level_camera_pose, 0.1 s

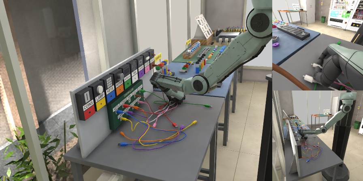R 209 700 1544, 0 86 51, 98 10 -18, 0, tips 22 42 128, 24 68 131, 8 52 81, -14 49 73. Base. Camera 1550, -3 36 93, 100 8 0
R552675636500586551598510482000t500500500i500500500m500500500r500500500 B500500500

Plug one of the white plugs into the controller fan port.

Rt503521489i504479487m500500497r500501498
